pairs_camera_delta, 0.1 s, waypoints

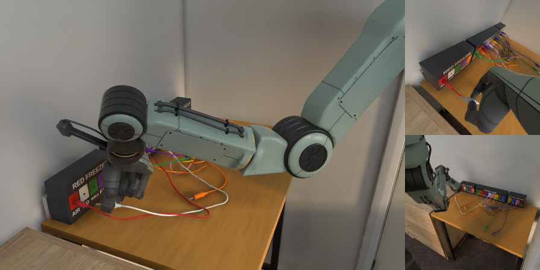R -185 152 716, -27 94 22, 17 -18 97, 0, tips 22 42 129, 25 67 131, 8 54 75, -13 52 67. Camera 494, 0 -91 -41

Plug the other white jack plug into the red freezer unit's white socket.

position x=-15 y=-13 z=+12 rotation rx=-6.0 ry=+4.8 rz=+2.7 thumb thumb_x=+1 thumb_y=+5 thumb_z=-2 index index_x=+2 index_y=-5 index_z=-2 middle middle_x=+0 middle_y=+0 middle_z=+1 ring ring_x=+0 ring_y=+0 ring_z=+0
